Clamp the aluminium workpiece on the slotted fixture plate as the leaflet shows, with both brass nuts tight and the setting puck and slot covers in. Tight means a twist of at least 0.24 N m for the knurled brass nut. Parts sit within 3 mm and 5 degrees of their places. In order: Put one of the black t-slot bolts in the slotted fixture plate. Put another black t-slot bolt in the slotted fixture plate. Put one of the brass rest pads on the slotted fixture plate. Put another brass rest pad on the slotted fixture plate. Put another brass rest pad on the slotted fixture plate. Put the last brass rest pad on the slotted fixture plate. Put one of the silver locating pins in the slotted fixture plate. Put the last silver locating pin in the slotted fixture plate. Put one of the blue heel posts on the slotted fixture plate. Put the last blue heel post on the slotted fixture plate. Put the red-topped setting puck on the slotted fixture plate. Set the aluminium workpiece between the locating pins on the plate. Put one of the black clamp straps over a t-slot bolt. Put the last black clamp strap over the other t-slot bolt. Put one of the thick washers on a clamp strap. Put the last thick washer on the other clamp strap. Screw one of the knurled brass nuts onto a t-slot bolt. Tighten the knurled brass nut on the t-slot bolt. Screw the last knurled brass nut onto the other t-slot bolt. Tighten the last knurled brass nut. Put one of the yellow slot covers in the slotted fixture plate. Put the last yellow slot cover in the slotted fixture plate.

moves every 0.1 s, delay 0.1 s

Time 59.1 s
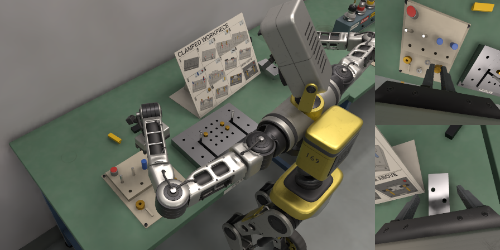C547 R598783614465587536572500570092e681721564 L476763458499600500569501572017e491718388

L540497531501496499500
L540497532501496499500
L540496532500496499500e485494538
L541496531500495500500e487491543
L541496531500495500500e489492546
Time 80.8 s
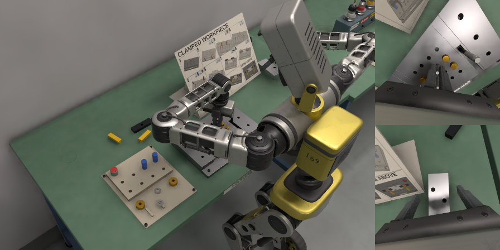C547 R598783614465587536572500570092e681721564 L531781512500600500595500468009e484724457

L500501500500500500513
hold
hold
hold
L500495500
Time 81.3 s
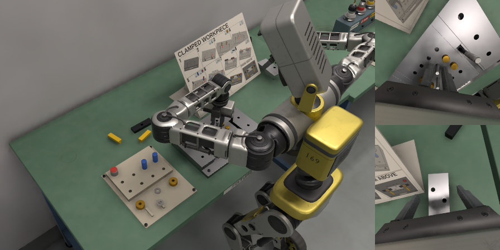C547 R598783614465587536572500570092e681721564 L531782512500600500595500468022e484724457

L499487500
L493477496
L485468490
L475469483500500500503
L466479477
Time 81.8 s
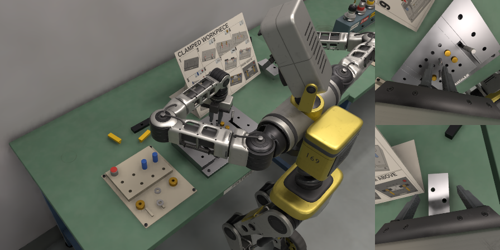C547 R598783614465587536572500570092e681721564 L528772510500600500595500468022e483719453

L460489473
L459495472e494497453
L458498472499500500504e497499454
L458498472e500500455
L458498472e503500458
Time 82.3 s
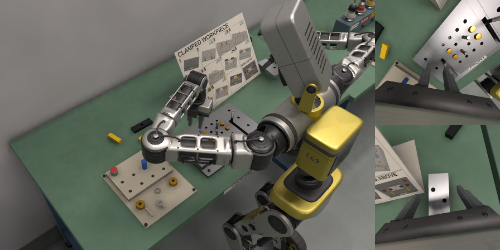C547 R598783614465587536572500570092e681721564 L507765495500600500595500468029e479717429

L458498472
L458498472500500500504
L458498472
L458499472
L458501472
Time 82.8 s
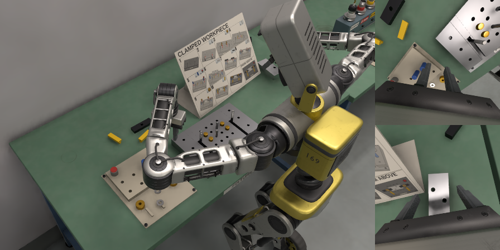C547 R598783614465587536571500570092e681721564 L483764479501600500595499468033e482717407

L460507473500500501503
L463516476
L472523482
L486525491
L496520497
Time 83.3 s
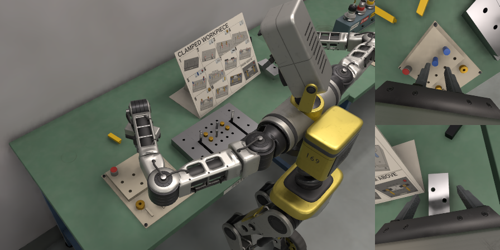C547 R598783614465587536572500570092e681721564 L463771466500600500595500468036e486720397

L499511500
hold
hold
L501500500
hold
hold
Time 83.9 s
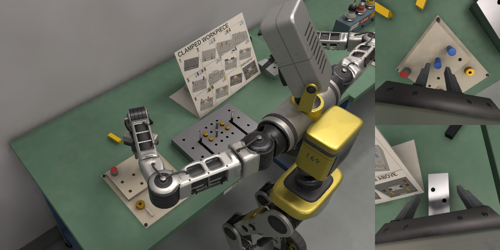C547 R598783614465587536572500570092e681721564 L462776465500600500595500468036e487721397

hold
L500507500e499498501
L500514500
L501517500
L501518500500500500493
L501512500
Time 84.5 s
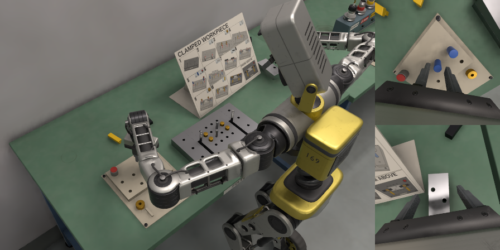C547 R598783614465587536572500570092e681721564 L462781465500600500595500468036e487721397

L500505500
hold
hold
L500500500500500500471
hold
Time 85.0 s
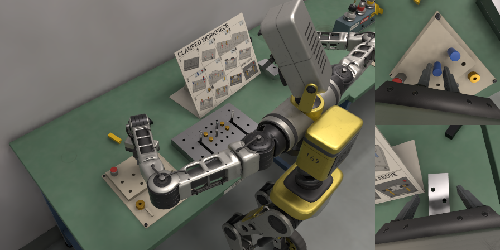C547 R598783614465587536572500570092e681721564 L462785465500600500595500468029e486722397

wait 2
L500498500
L500491500
L501480501
L506467503
L514459506
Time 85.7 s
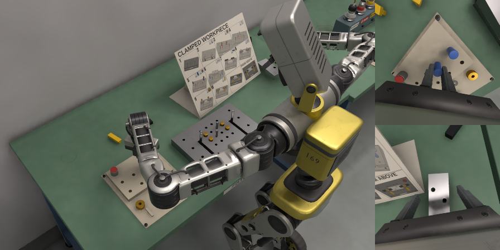C547 R598783614465587536572500570092e681721564 L463780465500600500595500468019e487721397

L527464512
L538476518
L544489521e494495516
L547496522e493494520
L548500522
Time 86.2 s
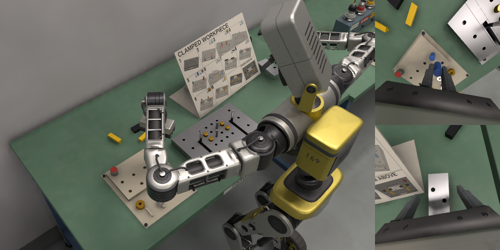C547 R598783614465587536572500570092e681721564 L479765472499600500595501468019e485718401

L547503522500500499500
L545509522
L541516519
L528522512
L513523506
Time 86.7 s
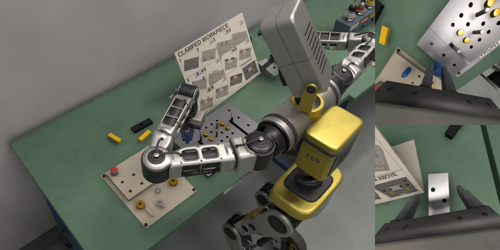C547 R598783614465587536572500570092e681721564 L504769484500600500595500468019e480718416

L503516502
L500506500
L500501500
hold
hold
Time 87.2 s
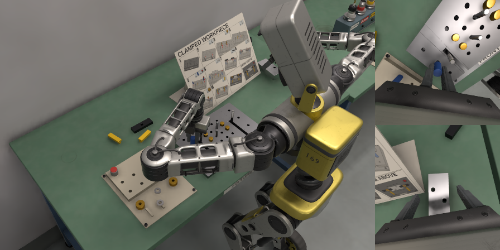C547 R598783614465587536572500570092e681721564 L507776486500600500595500468019e480721419

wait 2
L500501499
L500502499
L500504499
L500504500
L500504500
L500504500
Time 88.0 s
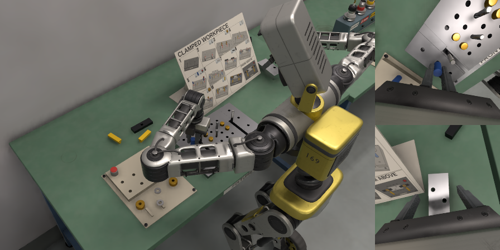C547 R598783614465587536572500570092e681721564 L507777486500600500595500468019e480722419

L500505500
L500505500
L500504500
L500504500
L500503500
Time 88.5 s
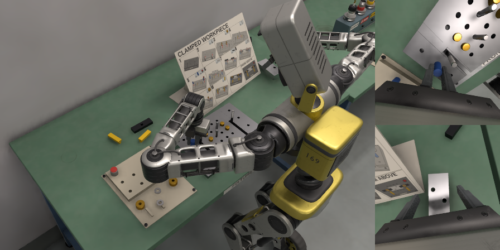C547 R598783614465587536572500570092e681721564 L507780486500600500595500468019e480723419

hold
hold
L500500500500500500513
hold
hold
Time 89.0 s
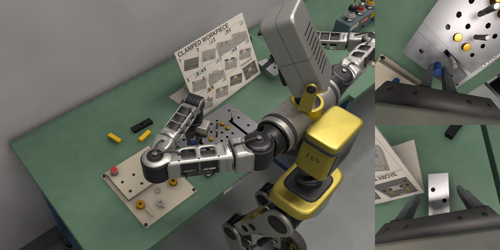C547 R598783614465587536572500570092e681721564 L507781486500600500595500468032e480724419

hold
L500499500
L500492500
L498484499
L490474496
L481468493e502484487
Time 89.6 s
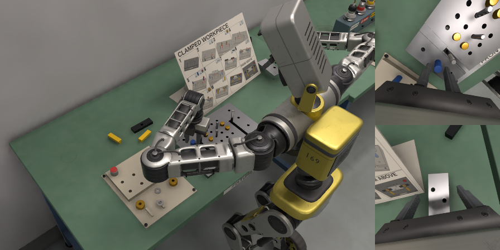C547 R598783614465587536572500570092e681721564 L506776485500600500595500468032e480722418

L469474490
L460487486500500500503
L456497484
L455503484
L456509485
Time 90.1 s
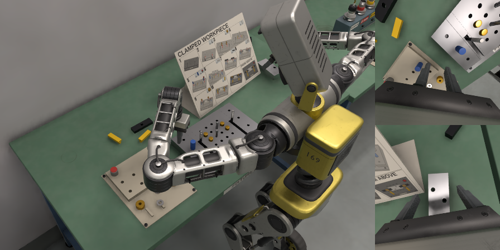C547 R598783614465587536571500570092e681720564 L487767478500600500595500468035e482718407

L459514486
L473519490
L487520495
L496513499
L499505500
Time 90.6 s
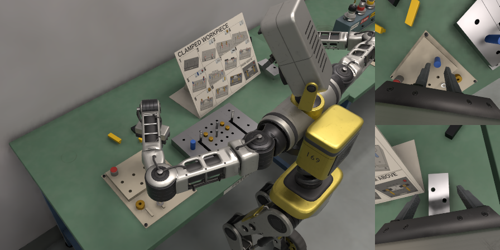C547 R598783614465587536572500570092e681720564 L471776473500600500595500468035e484720402

hold
hold
hold
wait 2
L500507501
L501514501
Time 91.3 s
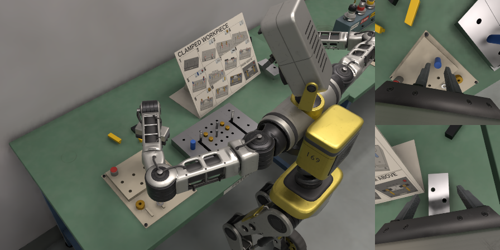C547 R598783614465587536572500570092e681720564 L471776473500600500595500468035e484721402

L501519500
L501519500500500500494
L500512500
L500505500
hold
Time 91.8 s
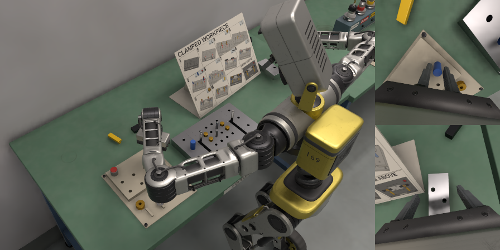C547 R598783614465587536572500570092e681720564 L472785473500600500595500468029e484723402

hold
L500500500500500500471
hold
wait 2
L500498500
L500490500
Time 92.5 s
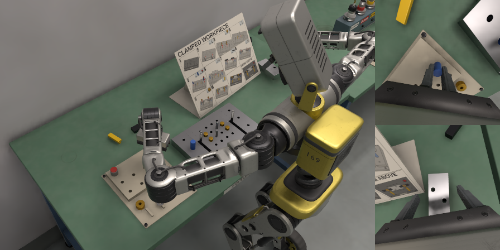C547 R598783614465587536572500570092e681720564 L472785473500600500595500468019e484723402

L501479501
R500500500 L506467504
L513459508e496487507
L525463516e495487515
L535472523e493491523
